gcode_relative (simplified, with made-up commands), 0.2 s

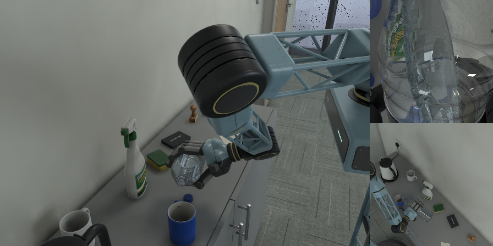R 593 53 108, 91 12 -40, 41 -25 88, 44, tips 0 -39 175, 30 28 177, 0 29 177, -30 31 178. Camera 352 817 706, 24 -85 -48, -97 -26 -3

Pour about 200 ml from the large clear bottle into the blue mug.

G91 G1 X0.0 Y0.0 Z0.0 A0.0 B0.0 C0.0 S29.5
